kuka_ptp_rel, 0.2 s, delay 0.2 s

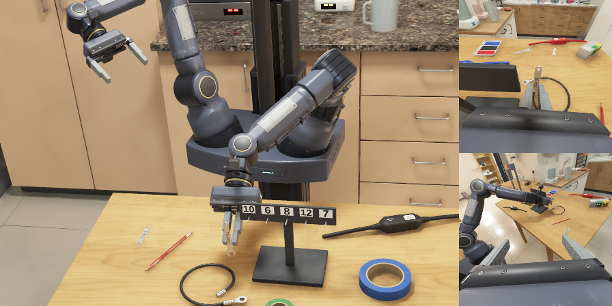R joints 22 -12 -6 96 45 89 92, 364 -262 1182, 41 79 -45, 86 -50 -10, 110. L joints 4 48 26 78 73 -39 82, 744 158 971, 85 11 -51, 11 -99 -4, 11. Torso joints 433. Base. Camera 1917 664 1956, -79 -33 -51, -34 94 -8

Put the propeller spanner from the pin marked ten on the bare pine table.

L: PTP_REL {A1 -1.67, A2 -0.64, A3 -0.49, A4 -0.03, A5 4.76, A6 -1.39, A7 -18.76}
L: GRIP(7.9)
